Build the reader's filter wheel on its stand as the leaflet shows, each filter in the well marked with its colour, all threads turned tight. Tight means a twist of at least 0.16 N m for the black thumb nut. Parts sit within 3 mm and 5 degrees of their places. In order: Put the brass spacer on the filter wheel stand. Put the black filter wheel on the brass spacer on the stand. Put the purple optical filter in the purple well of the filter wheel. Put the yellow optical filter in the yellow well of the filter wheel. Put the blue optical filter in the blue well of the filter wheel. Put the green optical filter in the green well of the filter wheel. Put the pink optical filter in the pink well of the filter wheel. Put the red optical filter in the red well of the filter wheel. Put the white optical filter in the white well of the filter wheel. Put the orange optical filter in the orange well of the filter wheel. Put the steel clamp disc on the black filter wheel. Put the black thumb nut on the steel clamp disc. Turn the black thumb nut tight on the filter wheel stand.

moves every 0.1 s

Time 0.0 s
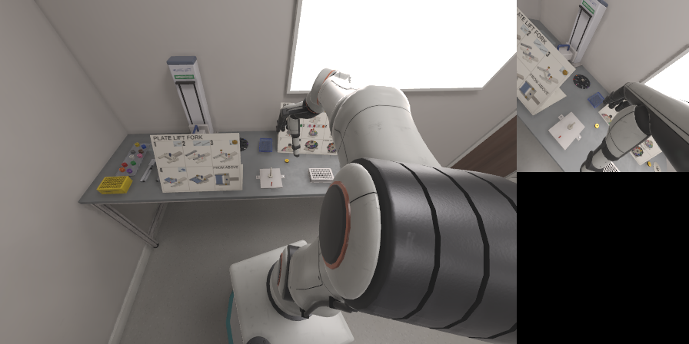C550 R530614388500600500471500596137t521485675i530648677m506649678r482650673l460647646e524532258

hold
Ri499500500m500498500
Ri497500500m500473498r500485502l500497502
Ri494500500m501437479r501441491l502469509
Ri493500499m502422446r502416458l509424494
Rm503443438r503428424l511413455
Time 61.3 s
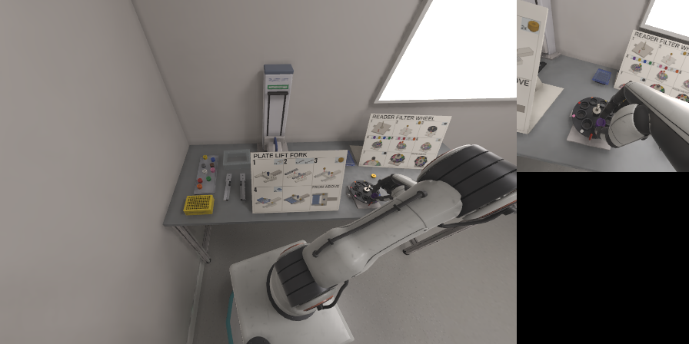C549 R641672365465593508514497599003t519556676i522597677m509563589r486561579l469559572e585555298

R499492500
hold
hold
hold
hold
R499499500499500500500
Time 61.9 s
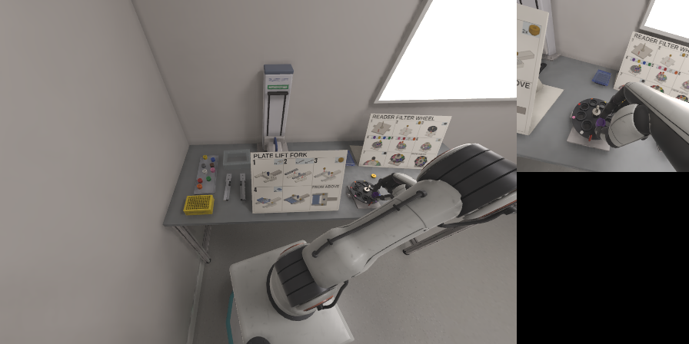C549 R641671365465593508514497599003t519556676i522597677m509563589r486561579l469559572e584554298

R499499500498500500500
R499499500498500500500
R499500501498500500500
R499502501t500509497
R499503500499500500500
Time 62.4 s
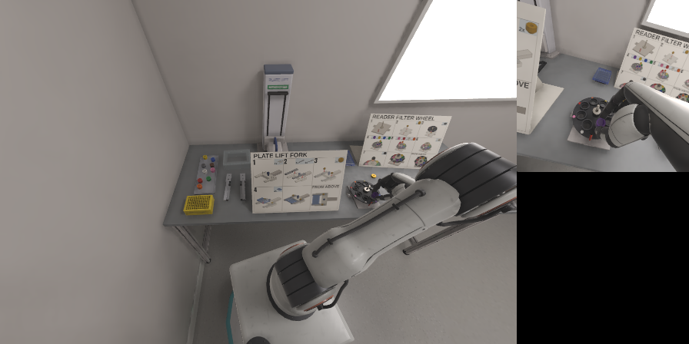C549 R641672366464593505514500599003t519556676i522597677m509563589r486561579l469559572e584554299

R499503499
R499504500
R499504500
R499504500500500499500
R499504500
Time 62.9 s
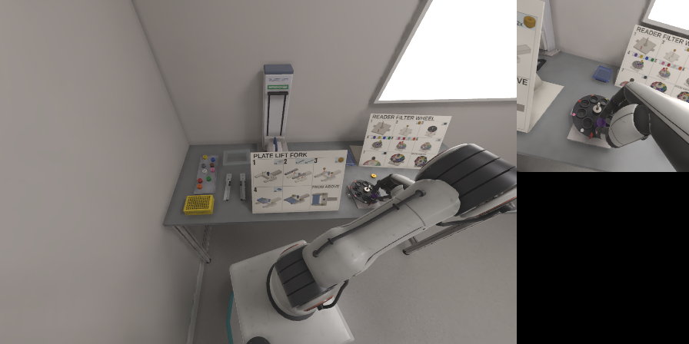C549 R641674365465593504514501599003t518556676i522597677m509563589r486561579l469559572e585555299

R499505500
R499499500
hold
hold
hold
hold
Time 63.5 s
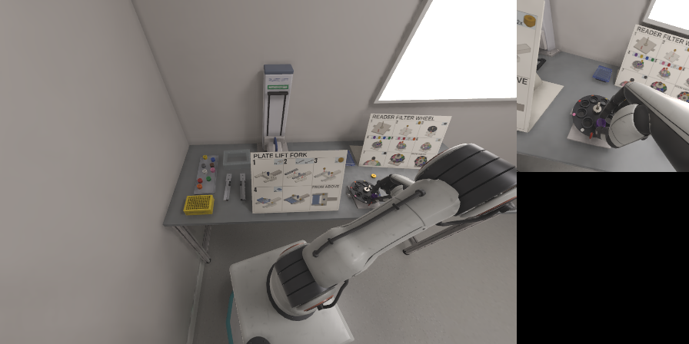C549 R641674366465594504514501599003t518556676i522597677m509563589r486561579l469559572e585555299

hold
Rt502507498i501495499
Rt500502499i500498500
Rt500499500i500501500
Rt500498500i500501500
Rt500498500i500502500
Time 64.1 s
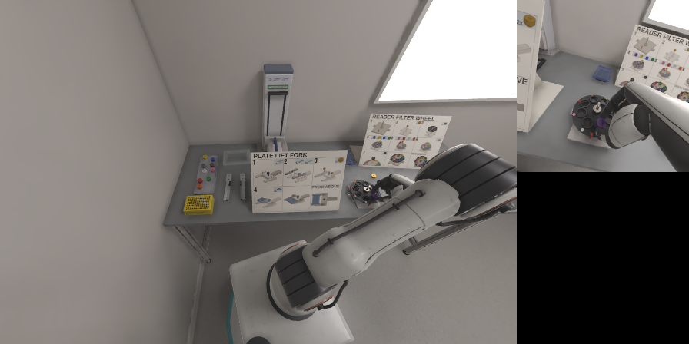C549 R641674366465594504514501599006t518554676i522599678m509563589r486561579l469559572e585555299

Rt500498500i500502500
Rt500496500i500504500
Rt501491500m500499506r500499502l500499502
Rt502486500i499501500m500499508r500497509l501497508
Ri499499500m500500508r500498506l501498506
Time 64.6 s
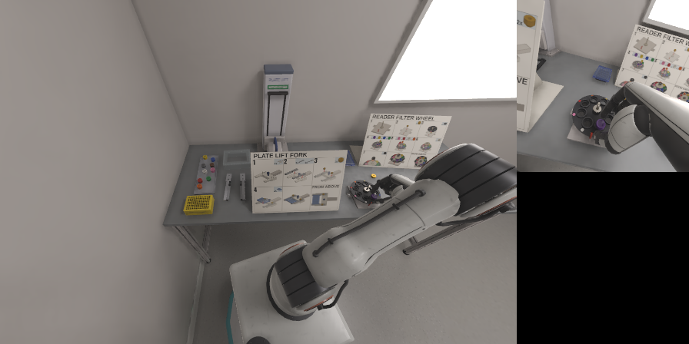C549 R641674366465594504514501599018t519543676i522602678m509562596r486559585l469557577e585555299

Rt502492500i499497500m500500509r500496506l502497506
R499498500i500496500m500500508r500497505l501498504
R499497500t501498501i500496501m500498505
R499493500i500495500m500500503r500500503l500500503
R499489500r500501502
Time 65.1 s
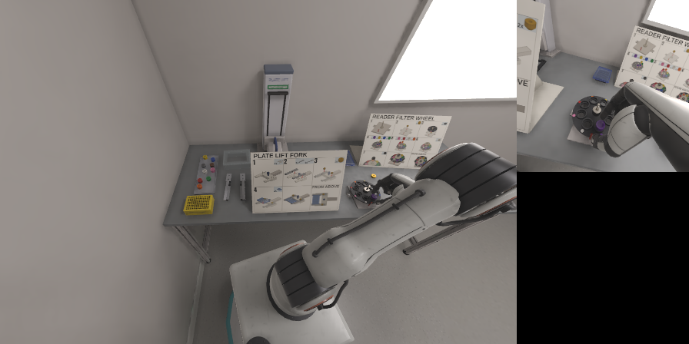C549 R641672366465594504514501599021t521537677i522597678m509561604r486556591l470555583e585555299

R499482499r500501502l500501502
R498476499500499500500r500501502
R496466499500498501500
R494458500499497501500
R491454500499496500500
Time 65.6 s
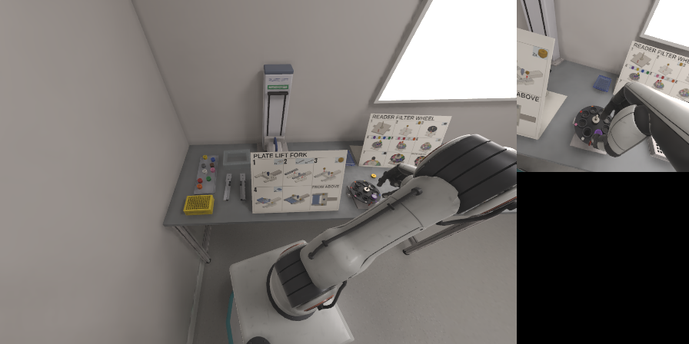C549 R639655365465594503511501599021t521537677i522596678m509562605r486557593l470555584e579549297

R487454501499495500500
R483455502499494500500
R479459503499494501500
R475464504499493501500
R469467506499491501500
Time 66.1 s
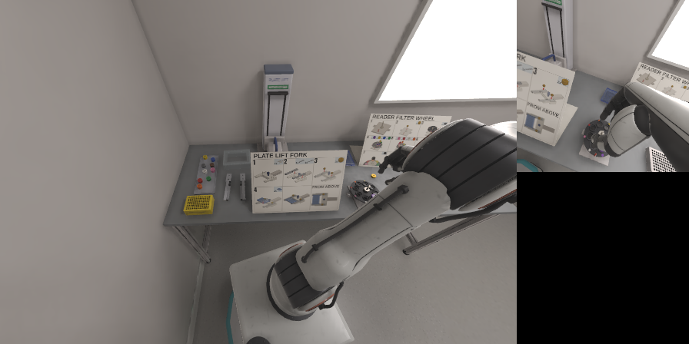C549 R629633367466594498499502600021t521537677i522596678m509562605r486557593l470555584e567541294

R463472507499489501500
R458477509499488500500
R453481511499488501500
R449483512499488501500
R448485512499487502500
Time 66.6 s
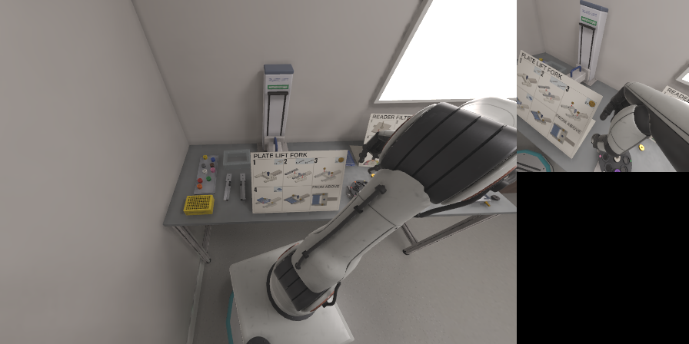C549 R605621372468594489477503597021t521537677i522596678m509562605r486557593l470555584e555535294

R448485512500487502500
R449485513500489503500
R450484513500490504500
R450483515500490505500
R452483516499492505500
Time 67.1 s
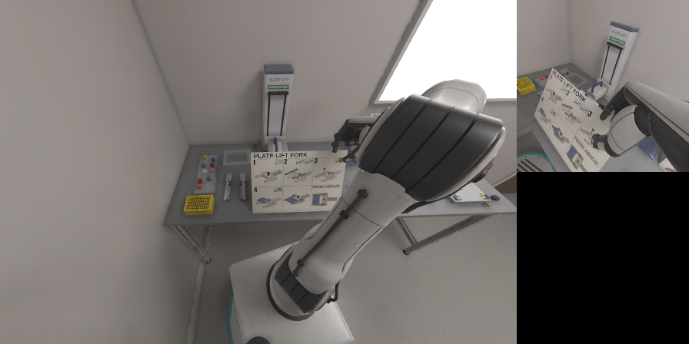C548 R581615378467593482457502590021t521537677i522596678m509562605r486557593l470555584e549534291

R451484517499494506500
R451487519500496507500
R452492521500499506500
R453497522500501506500
R453501524501503506500
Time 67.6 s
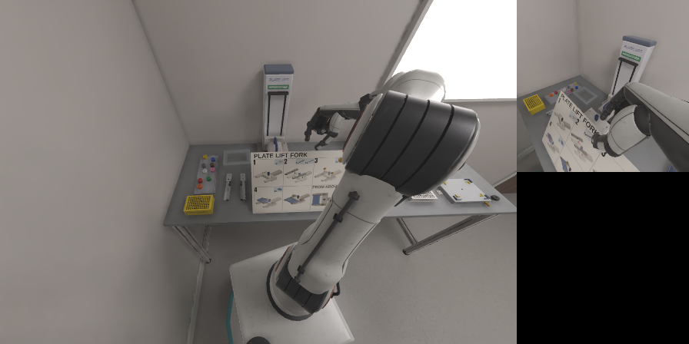C548 R554610389459589479453500588021t521537677i522596678m509562605r486557593l470555584e543533292

R457504523502505505500
R473503514
R491501504501502502500
hold
hold
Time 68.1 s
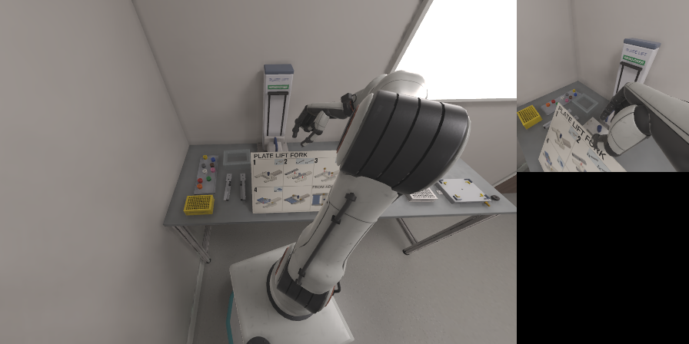C548 R545611395455587481456497590021t521537677i522596678m509562605r486557593l470555584e541533292

hold
hold
R500500499
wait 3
R481504510501502501500
R462509521501505502500
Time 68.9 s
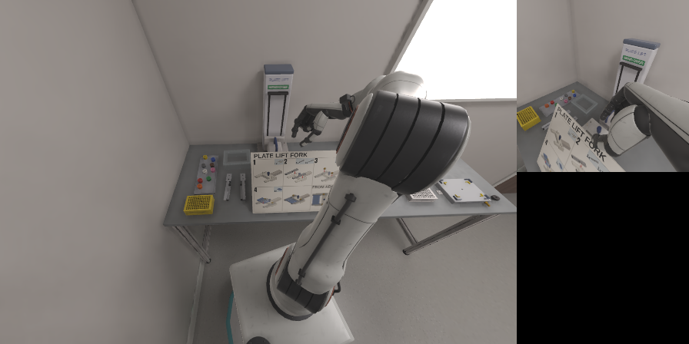C548 R542612396454587483458496591021t521537677i522596678m509562605r486557593l470555584e540533292

R454512525501506502500
R455511525502506502500
R454511524502505501500
R453511523502504500500
R452511522503503499500
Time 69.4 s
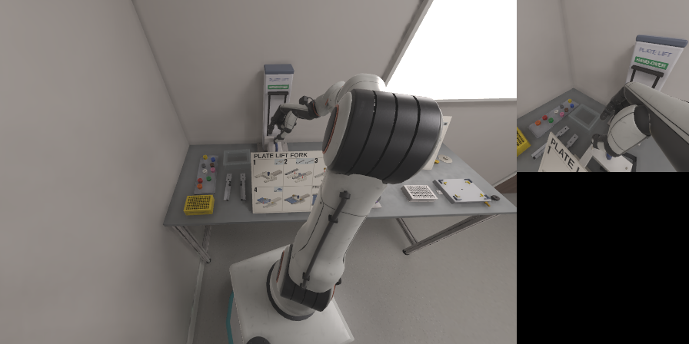C548 R517619410451586486465495594021t521537677i522596678m509562605r486557593l470555584e537533296

R452510521503502499500
R451509520503501498500
R450509520503501498500
R450509519503500497500
R451510518502499497500
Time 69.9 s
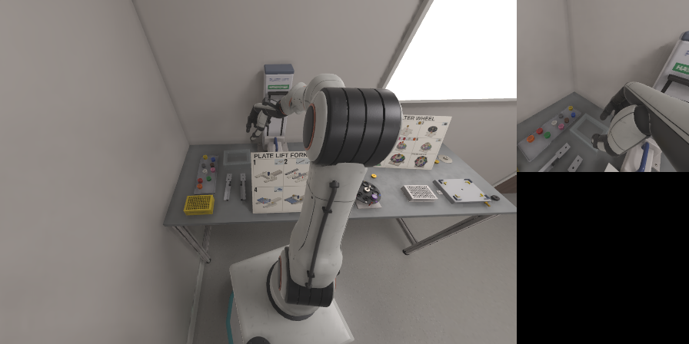C548 R491625422455589489465494593021t521537677i522596678m509562605r486557593l470555584e531535303

R450509517502498497500
R449510517502498497500
R450510517502498497500
R450510516502497497500
R450511515501497497500
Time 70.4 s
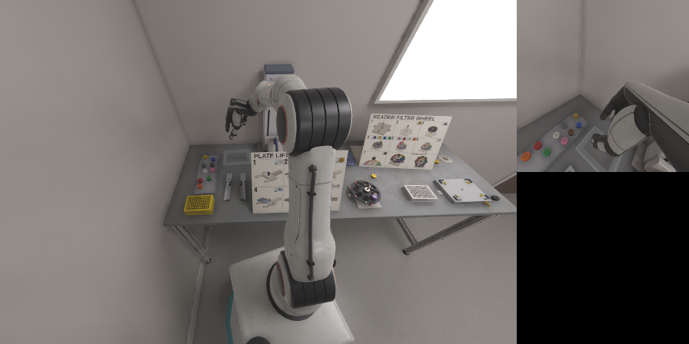C548 R464632431462592487459496591021t521537677i522596678m509562605r486557593l470555584e523541315

R450513516501498497500
R451517516501498497500
R453520514501498497500
R457523513501498498500
R461526512501499499500
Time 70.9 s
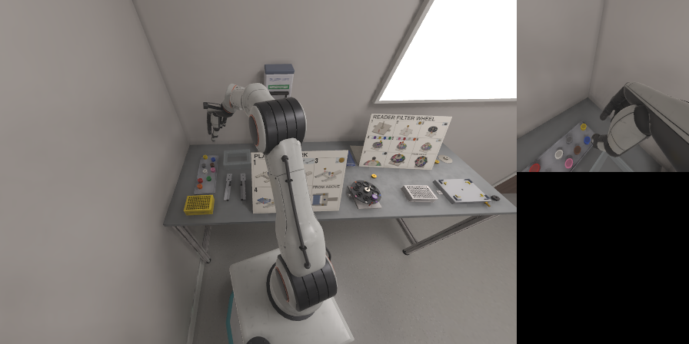C548 R438642440470594484454500589021t521537677i522596678m509562605r486557593l470555584e510553329

R466530510501500499500
R471532508
R476535506501502501500
R482538505501503501500
R486540503501503501500
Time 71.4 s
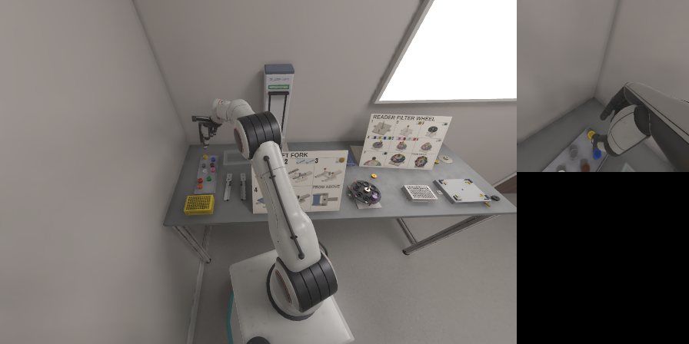C548 R423661444471594484455502589021t521537677i522596678m509562605r486557593l470555584e501566338

R490539502501503501500
R495533501501503502500
R498526500501503502500
R500518500
R500512499
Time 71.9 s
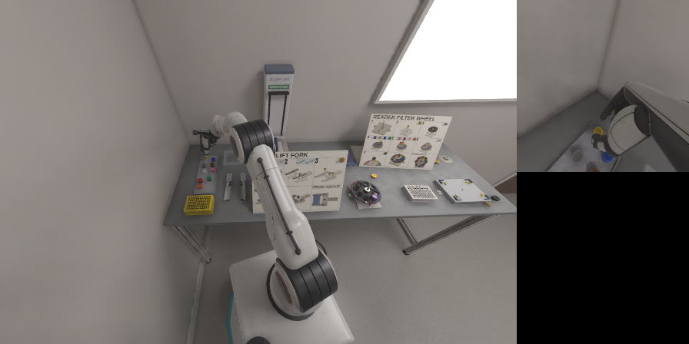C548 R420678445469594485459501591021t521537677i522596678m509562605r486557593l470555584e498573342

hold
hold
hold
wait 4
R502498499
hold
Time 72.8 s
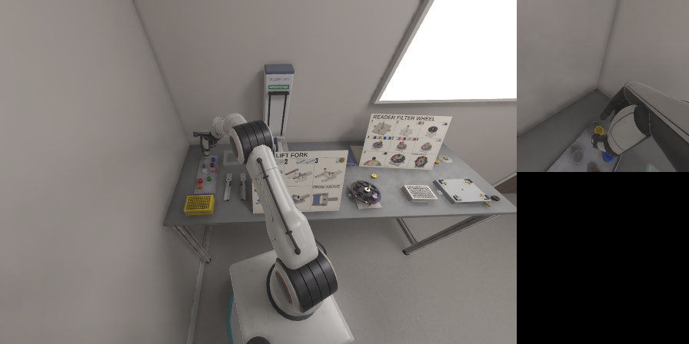C548 R420680445469594486459500591021t521537677i522596678m509562605r486557593l470555584e498574342

hold
R501499500
hold
R501500500t501496500i500504500
R502503499
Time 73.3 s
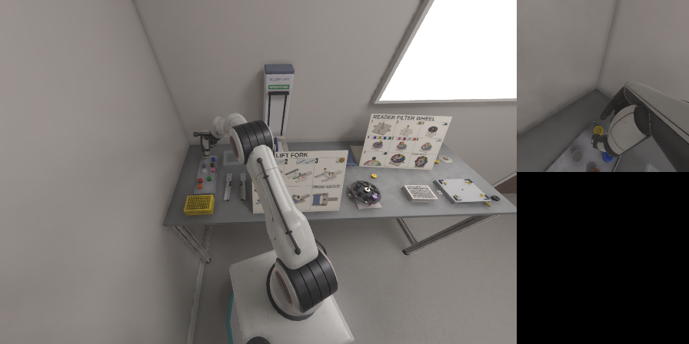C548 R420680445469594486459500591024t521535677i522598678m509562605r486557593l470555584e498574342

R502504500t500496500
R502504500
R502504500
R502504499
R501504499
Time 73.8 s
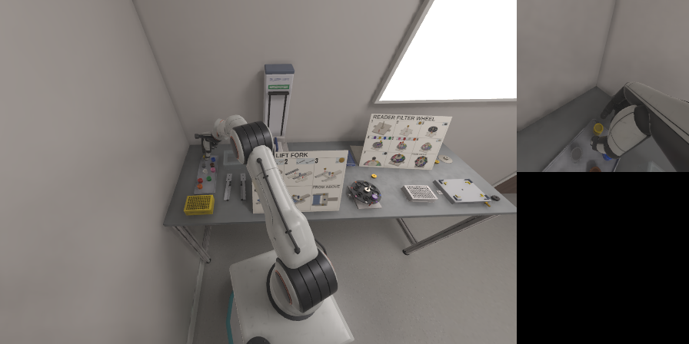C548 R421683445469594486459500591027t521533677i522600678m509562605r486557593l470555584e498575343

R501504500
R501505500
R501505499
R501503499
hold
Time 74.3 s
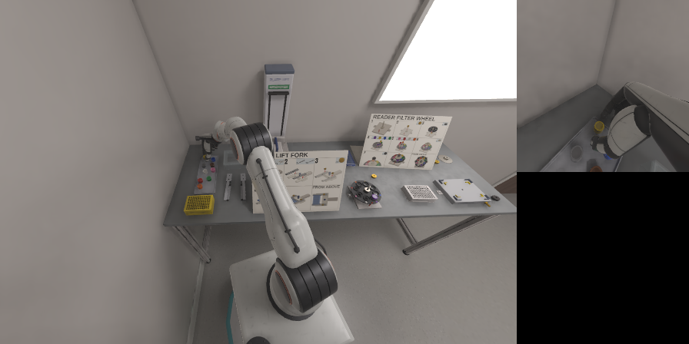C548 R421686445469594486459500591027t521533677i522600678m509562605r486557593l470555584e497577344

hold
R501499499
hold
Rt500507500i500496500
hold
Rt500507500i500496500
Rt500506500i500496500
Rt500505500i500496500
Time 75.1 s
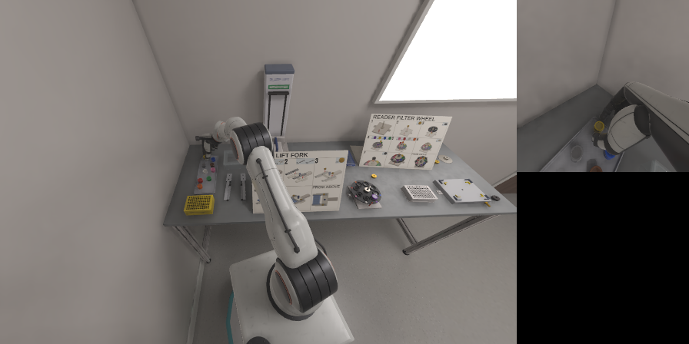C548 R421686445469594486459500591016t522541677i522595678m509562605r486557593l470555584e497577344

Rt500505500i500496500
Rt500505500i500496500
Rt500505500i500496500
Rt500505500i500495500
Rt500502500i500495500
Rt500503499i500497499
